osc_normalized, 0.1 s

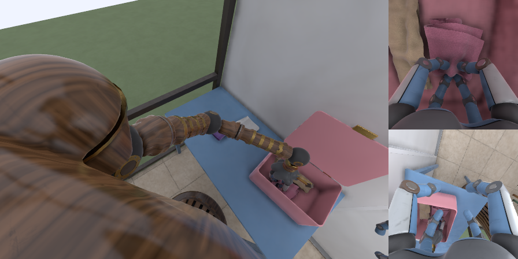R 397 -580 1069, 0 0 -100, -71 71 0, 90, tips 0 -55 179, 54 0 179, 0 54 179, -54 0 179. L 520 -260 828, -5 -18 -98, -85 -51 13, 16, tips 0 26 178, 27 2 177, 2 -9 178, -9 0 179. Base. Head 35 58. Camera 90 34 1687, 43 31 -85, 57 -82 0

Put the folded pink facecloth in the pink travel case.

[0.000, 0.000, 0.000, 0.000, 0.000, 0.000, 0.09, 0.000, 0.000, 0.000, 0.000, 0.000, 0.000, 0.000, 0.000, 0.000, 0.000, 0.000, 0.000, 0.000, 0.000, 0.000, 0.000, 0.000, 0.000, 0.99, 0.000, 0.023, 0.009, 0.027, -0.001, 0.014, 0.000, -0.041, 0.018, -0.041, 0.003, 0.017, 0.000, 0.000, 0.000, 0.000, 0.000]
